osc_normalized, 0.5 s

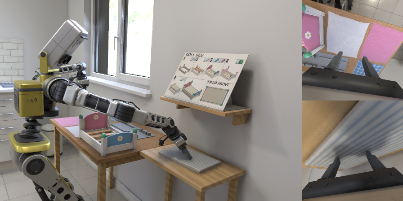R 617 -482 37, 53 -25 -81, 42 91 0, 80. L 348 320 242, 9 0 -100, -1 100 0, 60. Base. Camera -316 -1362 547, 60 78 -18, 80 -60 6

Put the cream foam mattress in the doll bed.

[-0.225, -0.003, 0.000, -0.004, -0.006, -0.039, -0.45, 0.000, 0.000, 0.000, 0.000, 0.000, 0.000, -0.10, 0.000, 0.000, 0.000]
